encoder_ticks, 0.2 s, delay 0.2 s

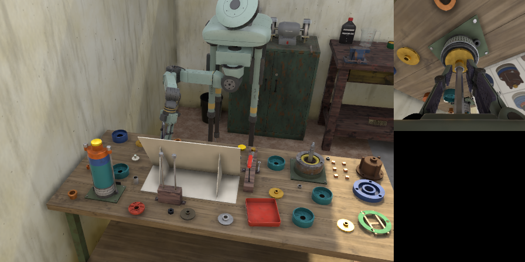R joints 96 91 -83 117 -99 86 -130, 628 -303 110, 24 -14 -96, 50 87 0, 31. Torso joints 617. Base. Camera 2135 210 1142, -83 -18 -53, -21 98 0
3143,3081,1107,3374,927,3026,572,31,617,0,0,2048

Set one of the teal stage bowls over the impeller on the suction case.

3138,3117,1156,3356,980,3055,562,31,617,0,0,2048
